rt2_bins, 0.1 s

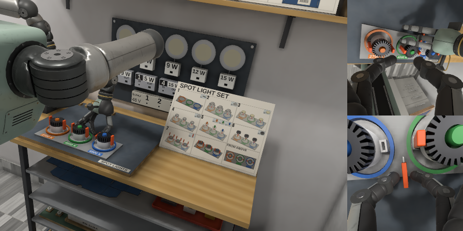R 473 -61 42, -29 -1 -96, 0 100 -1, 16, tips 0 -18 145, 23 100 131, 0 16 147, -23 100 131. L 478 115 214, 2 -44 -90, 24 -87 43, 26, tips 0 23 145, 23 -103 129, 0 -21 146, -23 -102 129. Base. Camera -389 -651 626, 87 27 -41, 35 -93 13

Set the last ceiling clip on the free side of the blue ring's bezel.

0 127 128 128 128 128 128 222 128 128 128 128 128 128 128 128 128 128 128 128 128 128 128 128 128 128 204 128 128 128 128 128 128 128 128 128 128 128 128 128 128 128
